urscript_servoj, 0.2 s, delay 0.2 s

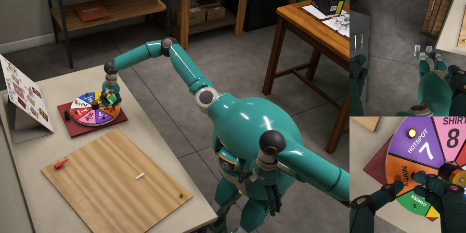R joints 78 122 -93 82 118 -60 24, 295 -711 87, 6 -7 -100, 62 -78 9, 15, tips 0 -15 144, 12 17 147, -12 17 146. L joints 158 93 -93 108 -48 115 -35, 330 292 411, 0 0 -100, 0 -100 0, 126, tips 0 75 145, 12 -74 147, -12 -74 147. Torso joints 434. Base. Camera 1035 724 1426, -47 -58 -67, -79 61 3
servoj([1.3530, 2.1276, -1.6211, 1.4389, 2.0638, -1.0555, 0.4190]) # right
rq_move(225) # right
set_thumb([0.000, -0.015, 0.144]) # right
set_index([0.012, 0.017, 0.147]) # right
set_middle([-0.012, 0.017, 0.146]) # right
servoj([2.7601, 1.6148, -1.6151, 1.8827, -0.8299, 2.0061, -0.6132]) # left
rq_move(0) # left
set_thumb([0.000, 0.075, 0.145]) # left
set_index([0.012, -0.074, 0.147]) # left
set_middle([-0.012, -0.074, 0.147]) # left
set_torso([0.434])
set_base([0.000, 0.000, 0.0000])

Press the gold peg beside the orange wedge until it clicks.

servoj([1.3412, 2.1082, -1.6493, 1.4336, 2.0760, -1.0156, 0.4103]) # right
rq_move(215) # right
set_thumb([0.000, -0.021, 0.147]) # right
servoj([2.7615, 1.6065, -1.6145, 1.8794, -0.8282, 2.0054, -0.6088]) # left
set_base([0.000, 0.000, 0.0001])
